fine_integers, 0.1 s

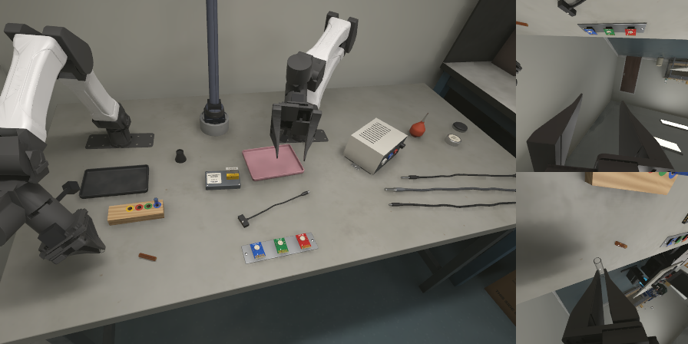R 479 -269 69, 31 50 -81, -41 84 36, 9. L 333 166 173, 94 -24 -24, 26 96 6, 63. Camera 822 -47 646, -67 19 -72, 16 98 10
47891,-26870,6946,-4661,26135,6379,927,33320,16588,17257,2778,17951,-1301,6300

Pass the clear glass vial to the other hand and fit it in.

47324,-26349,7515,-2814,26596,7125,586,33145,13903,17702,3281,18077,-1520,6084
